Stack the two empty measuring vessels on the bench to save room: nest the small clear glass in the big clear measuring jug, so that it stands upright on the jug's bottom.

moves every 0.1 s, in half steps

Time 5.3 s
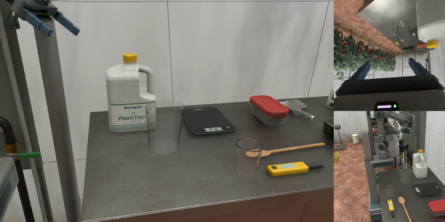C524 R431530447579553470527513595110e367473382

R500500500500500500486
R510504497506504500500
R527508492516508499500
R548516486525512499500
R567522479530514498500
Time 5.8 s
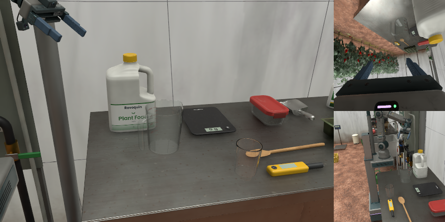C524 R438532445577557472534500594096e367473381

R582526474535516498500
R592528472537520500500
R596530473542522501500
R596532473544524500500
R596530471544526502500
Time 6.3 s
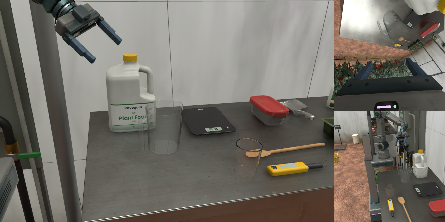C524 R463540437572566479552467579096e370473382

R596530473546530501500
R597530474549532503500
R596530473549534505500
R596530471548536507500
R594530473548538507500
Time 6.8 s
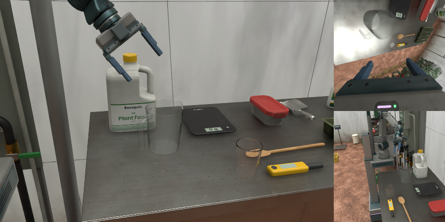C524 R489549429564576489574444537096e379474391

R595530475548538507500
R595530475546540510500
R596530473545540512500
R597530474543540513500
R594530473541542513500
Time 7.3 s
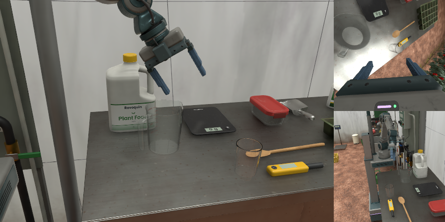C524 R515557422553585501583448482096e400480400

R592530474539542514500e598542501
R593532476537540514500
R592536474534540515500
R590544479532538516500
R586554482529538515500
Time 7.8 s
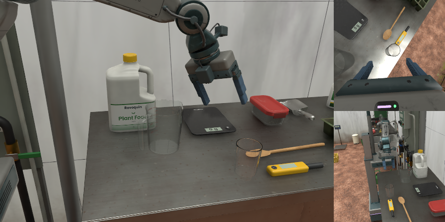C524 R540568415542590511574473438096e427495400

R579560484525536516500
R566566490523532514500
R549564496520530513500
R532558501518528512500
R518544503513522509500
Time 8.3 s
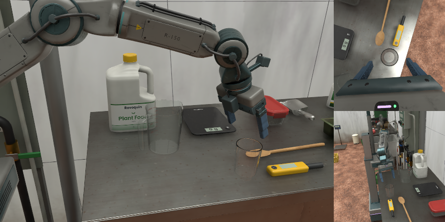C524 R554585413534592517554496416096e446515398

R509532504509514508500
R505518503505506505500
hold
hold
hold
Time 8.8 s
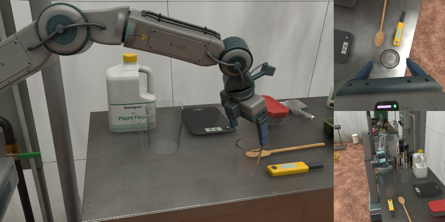C524 R555588413532593519550500414096e449520398

hold
R505518503
R509534504
R514544504
R514542506
R510532505
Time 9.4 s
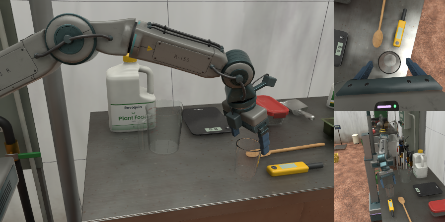C524 R558596414532593519550500414096e452525398

R505520505
R502510501
hold
hold
R500498500499502498465
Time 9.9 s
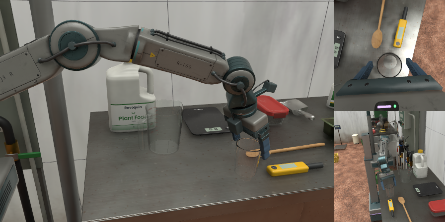C524 R559599415532593519550500414096e453528398

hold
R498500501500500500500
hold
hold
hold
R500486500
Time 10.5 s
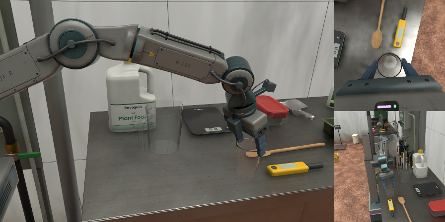C524 R559599415533593519550500413069e453527399

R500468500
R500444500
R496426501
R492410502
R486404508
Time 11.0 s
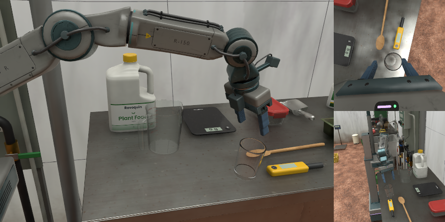C524 R558581415533593519550500413063e451523398

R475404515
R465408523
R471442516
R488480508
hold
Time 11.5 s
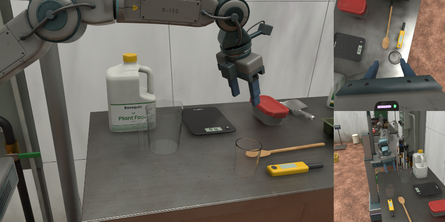C524 R552565419533593519550500413061e445514399

hold
hold
R501514498500500500535
R507534494
R510556491
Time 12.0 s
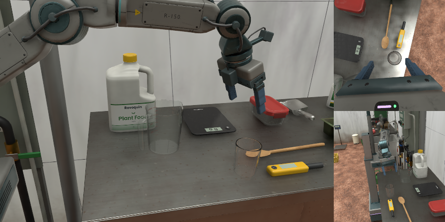C524 R553570418532593519550500413096e446515399

R512572490
R513580488
R513580488
R512572490
R511564495
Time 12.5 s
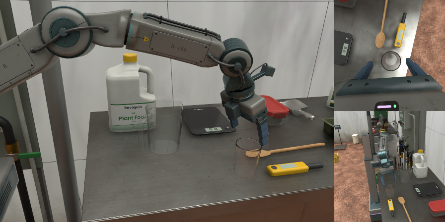C524 R556591415532593519550500413096e450521399

R512550499
R511538501
R507526502
R505518503
hold
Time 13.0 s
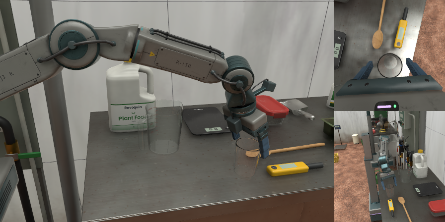C524 R559599416532593519550500413096e453527399

R502502499
R500498500500500500466
hold
hold
hold
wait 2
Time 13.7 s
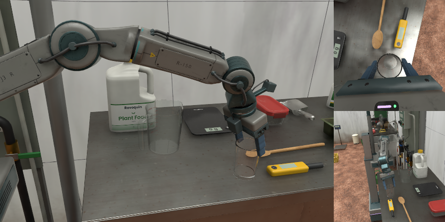C524 R559599416532593519550500413069e453528399

R500484500500500500490
R500468500
R499444498
R496428499
R491412505
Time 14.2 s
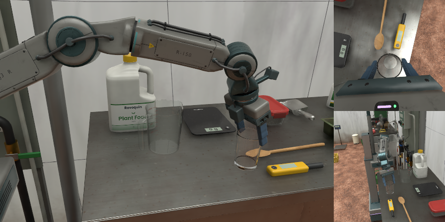C524 R559589416532593519550500413069e452525398

R486402508
R475398515
R464404521
R449416531
R434428540
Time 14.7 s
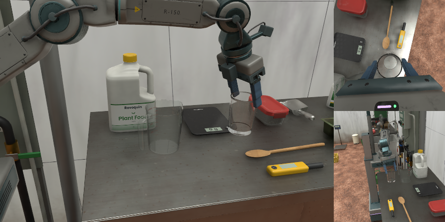C524 R551564421532593519550500413069e444513400

R423446545
R416462549
R413480552
R412490554
R409496553500500500500
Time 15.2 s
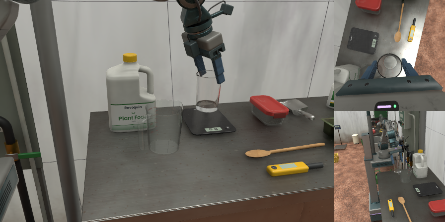C524 R529555435533593519550500413069e423493405

R409498553
R414500549
R422502547
R436508539
R451514531
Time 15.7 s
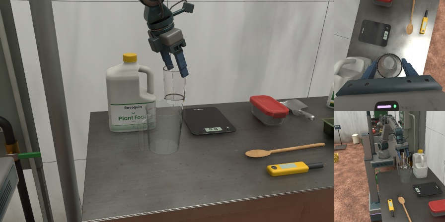C524 R507556448533593519550500413069e406484407

R470518519
R484518509
hold
hold
R499498498
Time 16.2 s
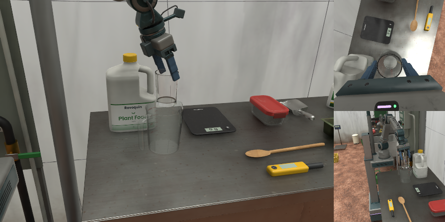C524 R503560450533593519550500413069e404483407

hold
R500502500
R500514500
R498532501
R498556501
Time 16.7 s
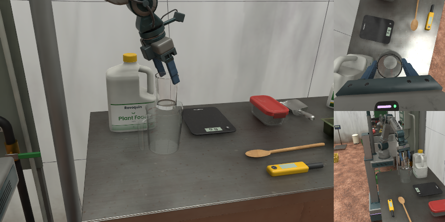C524 R503563450533593519550500413069e404484408

R498574501
R500586500
R500586500
R500580500
R498570501
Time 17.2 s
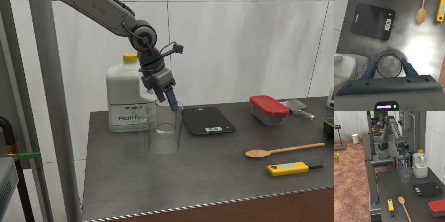C524 R503586450533593519550500413069e411488412

R498556499
R499546498
R500530500
R498520501
R498512499
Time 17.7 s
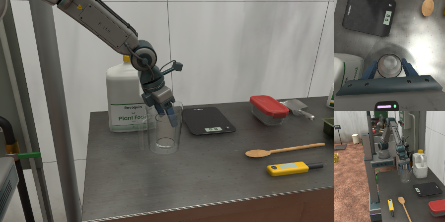C524 R502597451533593519550500413069e416492414

R499508498
hold
hold
R500498500500500500500
hold
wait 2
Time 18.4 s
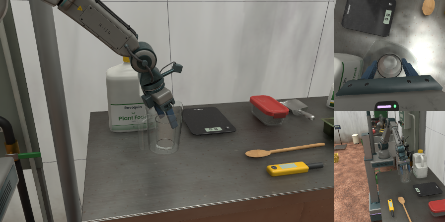C524 R502598450533593519550500413069e416492414

R500500500500500500510
R500500500500500500504
hold
R498494499
R498486499
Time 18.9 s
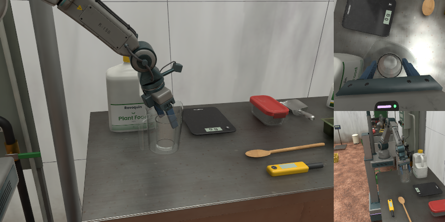C524 R502597450532593519550500413073e416492414

R495472497
R493458496
R491444496
R491434496
R487428491501500496500
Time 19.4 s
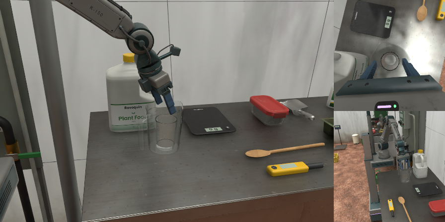C524 R500583449533592519550500413073e410487411

R480426489504500491537
R468432482507500488500
R458442477507500488500
R457458475507500488500
R460470478507500488500
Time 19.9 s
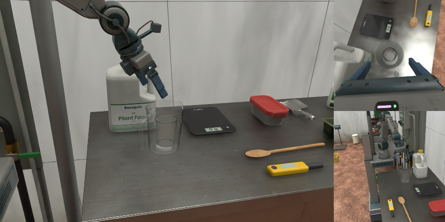C524 R491568444543587525550499413110e394478400

R472482483507500488500
R482488488507500490500
R490494495504500493500
hold
R501500502500500500500
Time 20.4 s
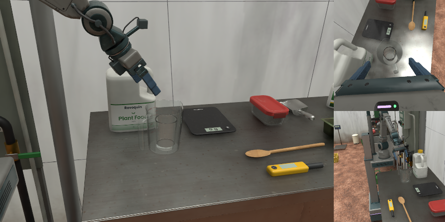C524 R487565442549582528550499413110e387475394

hold
hold
hold
hold
hold
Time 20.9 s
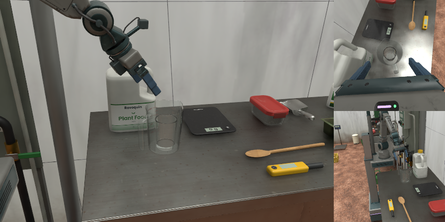C524 R487566442549583528550500413110e387475394

hold
hold
hold
hold
hold
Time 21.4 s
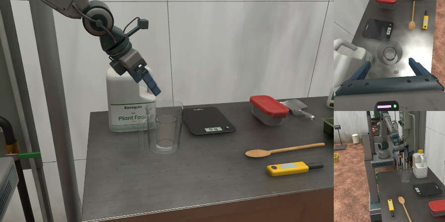C524 R487566442549583528550500413110e387475394

done
